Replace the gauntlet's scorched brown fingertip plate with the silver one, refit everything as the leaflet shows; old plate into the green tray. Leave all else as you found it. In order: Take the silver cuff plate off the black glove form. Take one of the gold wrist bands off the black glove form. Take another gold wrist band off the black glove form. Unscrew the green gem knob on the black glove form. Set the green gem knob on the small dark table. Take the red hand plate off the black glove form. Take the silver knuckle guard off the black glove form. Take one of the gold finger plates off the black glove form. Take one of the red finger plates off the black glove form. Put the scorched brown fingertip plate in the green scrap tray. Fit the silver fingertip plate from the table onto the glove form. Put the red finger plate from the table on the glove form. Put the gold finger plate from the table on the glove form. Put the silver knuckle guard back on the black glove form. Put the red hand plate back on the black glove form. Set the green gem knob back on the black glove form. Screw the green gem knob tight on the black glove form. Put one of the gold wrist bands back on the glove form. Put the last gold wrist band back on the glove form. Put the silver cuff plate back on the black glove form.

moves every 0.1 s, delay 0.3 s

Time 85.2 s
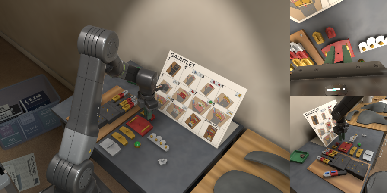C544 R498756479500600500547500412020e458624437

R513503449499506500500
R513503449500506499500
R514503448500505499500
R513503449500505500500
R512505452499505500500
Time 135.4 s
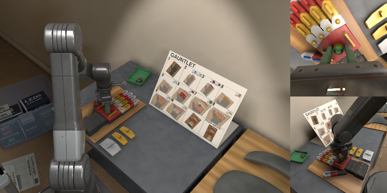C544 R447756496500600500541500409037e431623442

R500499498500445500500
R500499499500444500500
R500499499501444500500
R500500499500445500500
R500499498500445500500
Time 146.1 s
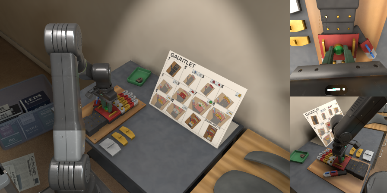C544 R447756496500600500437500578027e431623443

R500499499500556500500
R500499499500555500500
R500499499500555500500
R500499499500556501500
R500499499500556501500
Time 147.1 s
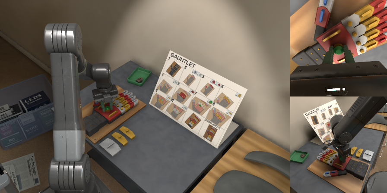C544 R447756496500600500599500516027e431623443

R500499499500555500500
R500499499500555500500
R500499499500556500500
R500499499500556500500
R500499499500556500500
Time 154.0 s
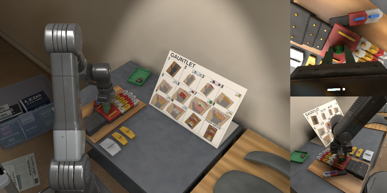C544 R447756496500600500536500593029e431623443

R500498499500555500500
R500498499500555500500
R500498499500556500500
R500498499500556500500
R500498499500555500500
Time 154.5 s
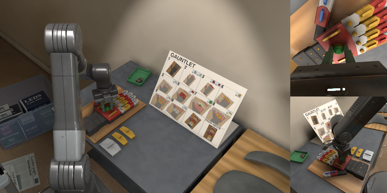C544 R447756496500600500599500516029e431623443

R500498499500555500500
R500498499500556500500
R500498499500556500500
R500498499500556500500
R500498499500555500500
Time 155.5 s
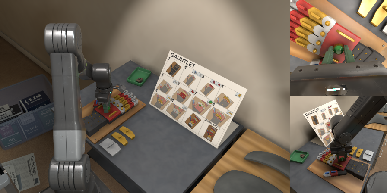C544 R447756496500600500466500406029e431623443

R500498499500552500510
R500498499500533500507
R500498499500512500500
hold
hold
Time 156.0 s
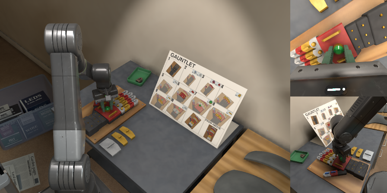C544 R447756496500600500403500476029e431623443

hold
hold
hold
R501499498500477500500
R501499498500454500500
R500499499500445500500
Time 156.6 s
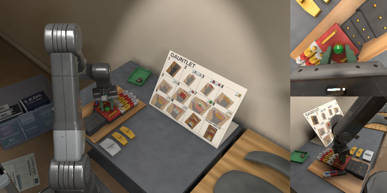C544 R447756496500600500402500480036e431623443

R500500499500444500500
R500500499500444500500
R500499499500445500500
R500499499500445500500
R500499499500444500500
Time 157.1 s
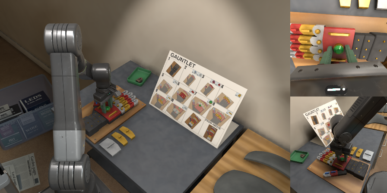C544 R447756496500600500460500408036e431623443

R500500499500444500500
R500500499500445500500
R500499498500445500500
R501499498500445500500
R501499499500444500500
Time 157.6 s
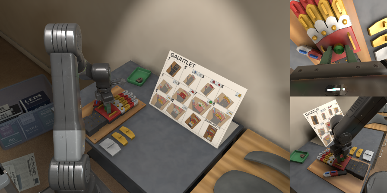C544 R447756496500600500559500419036e430623443

R500500499500444500500
R500500499500445500500
R500499499500445500500
R500499499500444500500
R500499499500444500500
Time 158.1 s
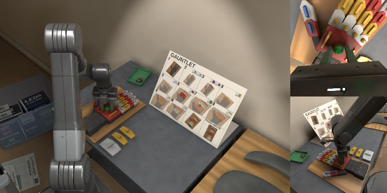C544 R447756496500600500599500510036e431623443

R500499499500445500500
R500499499500445500500
R501500499501444500500
R501500499501444500500
R500499499500445500500
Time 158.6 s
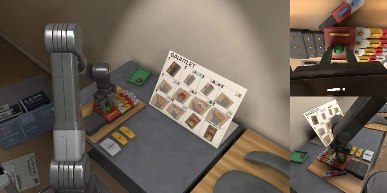C544 R447756496500600500541500591036e431623443

R500499499500445500500
R500499499500445500500
R500499498501444500500
R500499499501444500500
R500500499500448500500
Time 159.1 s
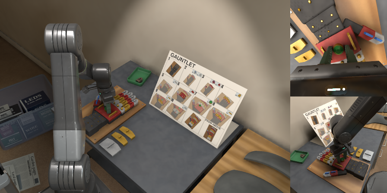C544 R447756496500600500442500582036e431624443

R500500499500468500500
R500499499500489500500
hold
R501499499500500500464
hold
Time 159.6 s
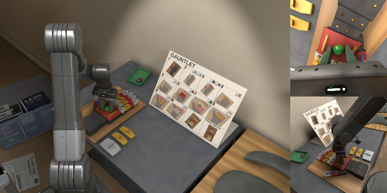C544 R447756496500600500403500524036e431623443

hold
hold
hold
hold
hold
hold
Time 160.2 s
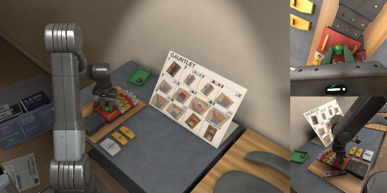C544 R447756496500600500403500524028e431624443

R500500499501521500500
R500500499501542500500
R500499498500550500500
R500499498500550500500
R500499499500550500500
R500499499500550500500
R500499499500550501500
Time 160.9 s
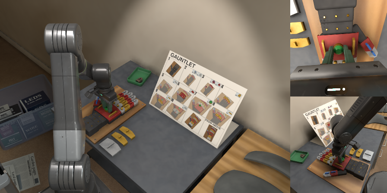C544 R447756496500600500440500580027e431623443

R500499499500550501500
R500499499500551500500
R500499499500551500500
R500499499500550500500
R500499499500550500500
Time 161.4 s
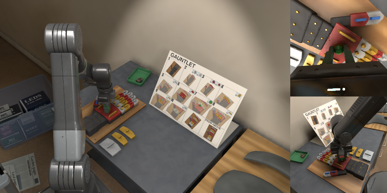C544 R447756496500600500530500595027e431623443

R500499499500550500500
R500499499500550500500
R500499499500550500500
R500499500500550500500
R500499500500550500500
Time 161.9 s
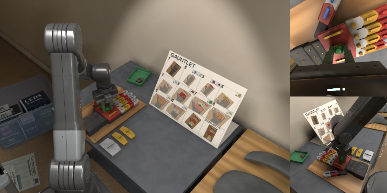C544 R447756496500600500595500532027e431623443

R500499500500549500500
R500499500500540500500
R500499499500530500500
R500499499500526500500
R501499499500525500500
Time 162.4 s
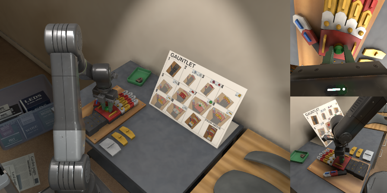C544 R447756496500600500585500448027e431624443

R501499499500525500500
R501499499500525500500
R501499499500525500500
R501499499500524500500
R501499499500524500500
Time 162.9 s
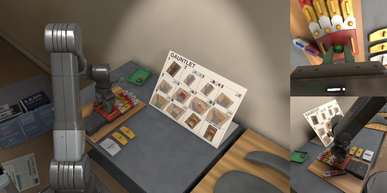C544 R447756496500600500551500414027e431623443

R501499499500525500500
R501499499500526500500
R501499499500525500500
R500499499500496500500
hold
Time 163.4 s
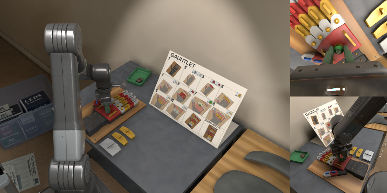C544 R447756496500600500508500400027e431623443

hold
hold
hold
R500499499500499500511
hold
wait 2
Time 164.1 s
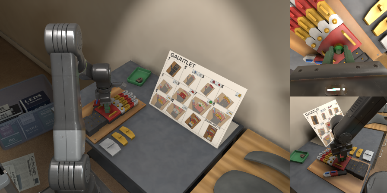C544 R447756496500600500511500401027e431623443

hold
hold
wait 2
R501489498500499500500
R502479497500497500482
R508480490501492500500
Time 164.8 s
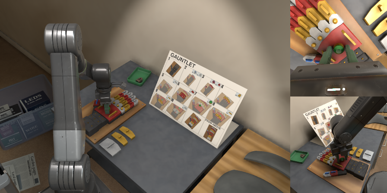C544 R447756496500600500511500401038e431623443

R515487483500488500500
R521496478500485500500
R524504475500483500500
R524509474500482500500
R523510474500483500500
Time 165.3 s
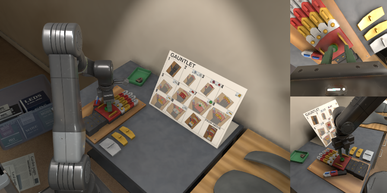C544 R452749490500600500528500404020e434618435

R523511475500483499500
R523512475500483499500
R523514476500483500500
R521515478500484500500
R515514483500487499500
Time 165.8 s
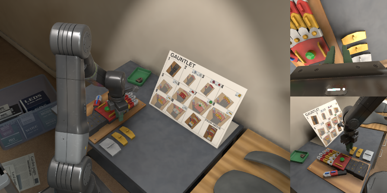C544 R465755477500600501558501418020e441618433

R508511490500491499500
R503506495
R501501498500499500500
hold
hold
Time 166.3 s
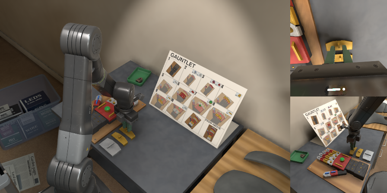C544 R472762469500600500573500432020e446621436

hold
hold
R500500500
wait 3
R499504499
R498508498499501499500
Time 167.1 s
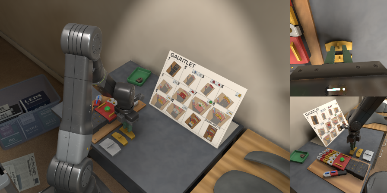C544 R472762470500600500573501432020e446621436

R498508498
R498505498
R499503499
R500503499
hold
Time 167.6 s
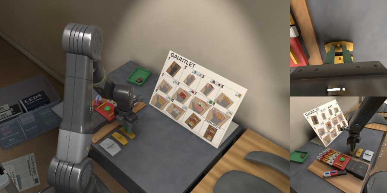C544 R471765469501600499572499431020e446622439

hold
R500499499500500500480
hold
hold
hold
hold
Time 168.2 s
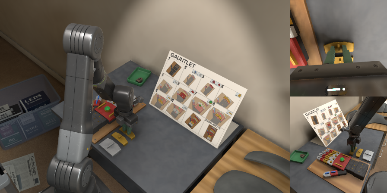C544 R472766469501600499573499431020e446623440

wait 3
R500494499
R499485500
R495472501
R490463504
R479463510
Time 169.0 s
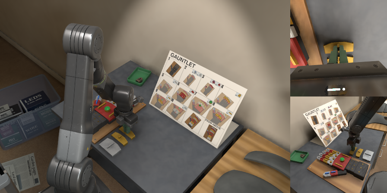C544 R472764469500600499573499431005e446621438

R468471516
R460485520500499500500
R456497523
R455504523
R458507522500499501500
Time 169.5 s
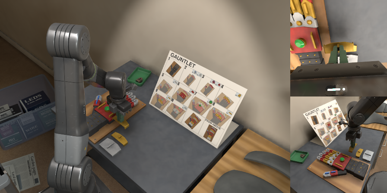C544 R461748475501600500573499431005e436614426

R467509516
R478509511
R490506505
hold
hold
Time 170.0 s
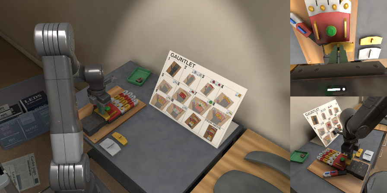C544 R439751486501600499574498432005e426618433

hold
R500502499500501500500
R500504499500502500500
R500506498
R500507499
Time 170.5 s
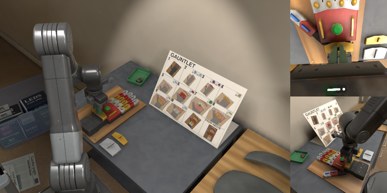C544 R438752487501600499574499432005e426618434

R500507499
R501506499
R501506499
R500506499
R500508499
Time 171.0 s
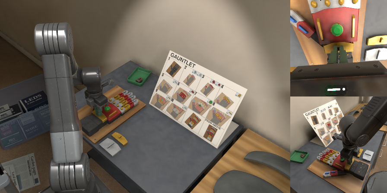C544 R438755487501600499572499431005e426620437

R500510499
hold
hold
R500505499
R500501498499500500510
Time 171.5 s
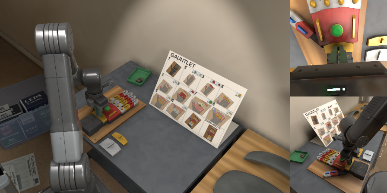C544 R438756487501600500572499431005e426620438

R500500498500500500509
hold
R500500499
hold
hold
R501489499
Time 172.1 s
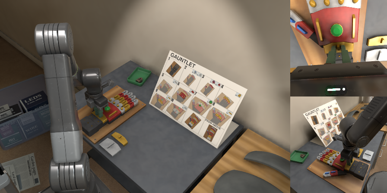C544 R438756487501600499572499431014e426620437

R503479497500500500506
R509477490
R516482483
R523494475
R529507470
R531516468
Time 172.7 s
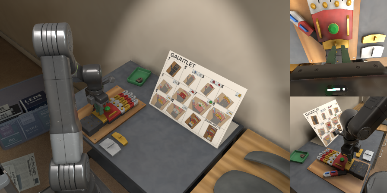C544 R442748483501600499572499431014e428615429

R530519469
R528520469500500500500
R527520471
R520518479501500500500
R513514487
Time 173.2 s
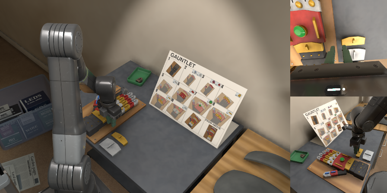C544 R457756467500600499573500431020e436615428

R506507493
hold
hold
R499504498
R499509498
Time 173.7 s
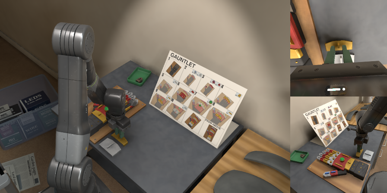C544 R464762460500600500573500431020e441618432

R500509499499501500500
R500506499
R500504499500500500500
R500503499
hold
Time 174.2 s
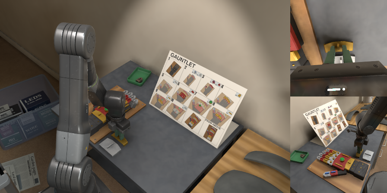C544 R463765460500600499572499431020e442620436

R500500499
R500500499500500500480
hold
hold
hold
hold
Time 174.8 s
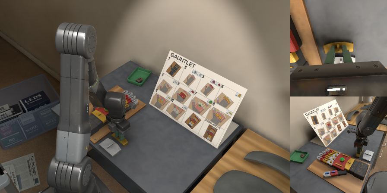C544 R463766460500600499572499431019e442620437

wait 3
R499494499
R498486500
R493475505501500499500
R485468511
R475469517501500499500
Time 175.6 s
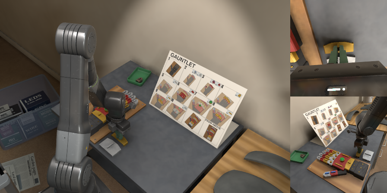C544 R463764460500600499572500431005e441619434

R468474523
R464480527501500499500
R462485528
R462493528502499500500
R465500526
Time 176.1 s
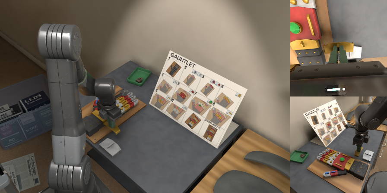C544 R451749469502600501572499431005e431613422

R475508518501500500500
R487514509
R496510503501500500500
hold
hold
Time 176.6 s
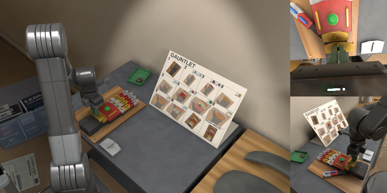C544 R434749482504600503572499431005e423615428

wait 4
R501500499
hold
hold
hold
R500502499
R500504499
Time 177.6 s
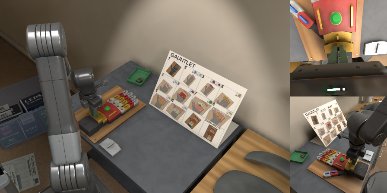C544 R434751482504600503572499431005e423616429

R499504498
R498502496
R499503497499500501500
R500505499497500503500
R501507499497500503500
R501507499498500502500
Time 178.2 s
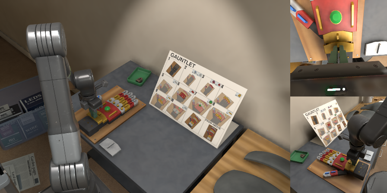C544 R433753482504600503572499431005e423617431

R501505499
R501506499
R501508499
R500510499
R500510499
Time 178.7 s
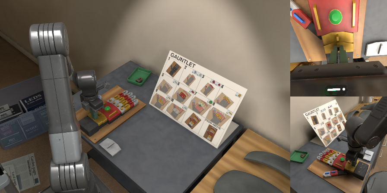C544 R433755482501600500572500431005e423618434

hold
hold
R500505499
R500502499499500500510
R500501499499500500509
hold
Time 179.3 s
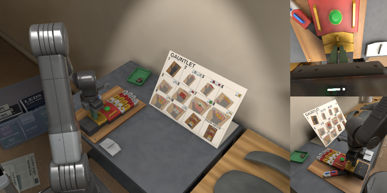C544 R433755482501600500572500431005e423618434

hold
hold
hold
hold
hold
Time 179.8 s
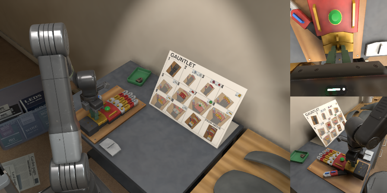C544 R433755482501600499572499431014e423618434

R501492498
R503484495500500501506
R509484485
R515491474
R520500466
R523507462
